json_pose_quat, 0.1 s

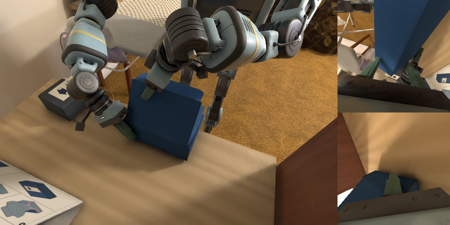R 574 -153 47, 13 70 -70, -4 -70 -71, 0. L 478 -116 202, -17 -42 -89, 99 -5 -16, 73. Base. Camera 838 43 565, -60 -17 -78, -33 94 4
{"right": {"position": [0.574, -0.153, 0.047], "rotation": [0.385, -0.921, 0.042, -0.052], "gripper": 0.000}, "left": {"position": [0.478, -0.116, 0.202], "rotation": [0.094, 0.693, 0.682, -0.216], "gripper": 0.073}, "base": [0.000, 0.000, 0.000]}

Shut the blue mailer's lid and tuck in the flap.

{"left": {"position": [0.460, -0.115, 0.176], "rotation": [0.104, 0.696, 0.680, -0.204], "gripper": 0.068}}
